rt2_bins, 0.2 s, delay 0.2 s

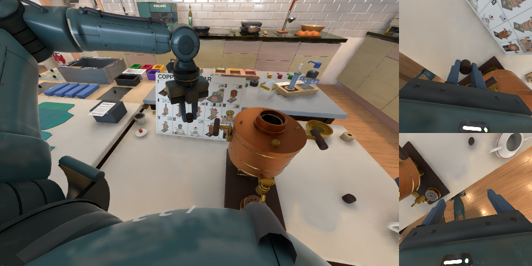R 330 -320 282, 0 1 -100, -13 -99 -1, 98. L 420 193 233, 0 0 -100, 71 -71 0, 25. Base. Head 22 45. Camera 105 30 506, 66 26 -70, 37 -93 0

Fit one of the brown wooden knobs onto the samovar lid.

0 128 128 128 128 128 128 29 133 94 142 128 128 152 226 128 128 128 128 128
